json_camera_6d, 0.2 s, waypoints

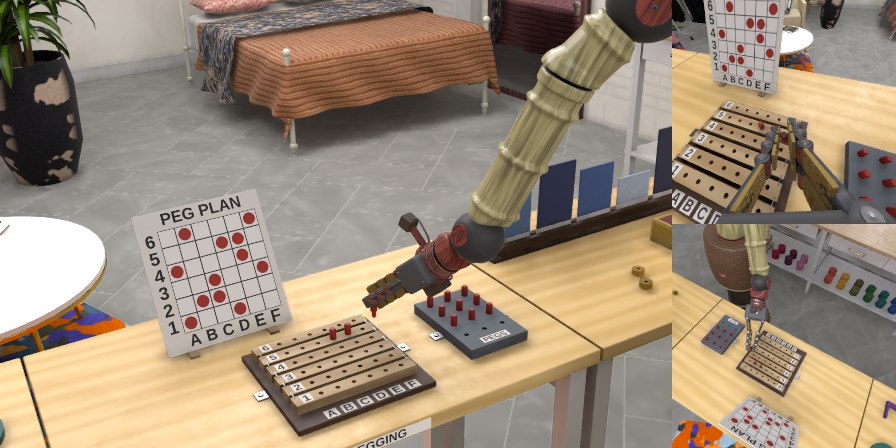R 72 131 1487, -53 40 74, 66 -35 66, 11. Camera 851, -5 -91 -41
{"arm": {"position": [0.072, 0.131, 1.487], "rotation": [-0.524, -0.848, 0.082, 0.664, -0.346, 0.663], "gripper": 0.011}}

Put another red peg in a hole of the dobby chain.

{"arm": {"position": [0.016, 0.133, 1.488], "rotation": [-0.509, -0.856, 0.092, 0.681, -0.335, 0.651], "gripper": 0.000}}
